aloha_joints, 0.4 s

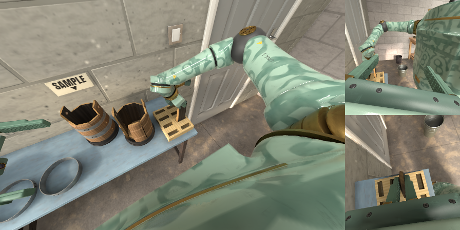R joints 97 36 -117 105 -147 119 120, 436 -286 176, 1 -55 -84, -100 -1 0, 12. L joints 23 61 -15 126 -56 80 -99, 294 151 417, -27 -96 -7, -94 28 -19, 110. Torso joints 398. Base. Head -30 53. Camera 111 -37 626, 52 -30 -80, -50 -87 0
[0.410, 1.057, -0.253, 2.206, -0.979, 1.399, -1.725, 1.00, 1.686, 0.631, -2.038, 1.830, -2.563, 2.073, 2.103, 0.11, 0.398, 0.000, 0.000, 0.000, -0.519, 0.933]

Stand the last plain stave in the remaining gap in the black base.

[0.408, 1.058, -0.252, 2.206, -0.979, 1.400, -1.727, 1.00, 1.806, 0.645, -2.042, 1.952, -2.546, 2.121, 2.026, 0.08, 0.398, 0.000, 0.000, 0.000, -0.519, 0.933]
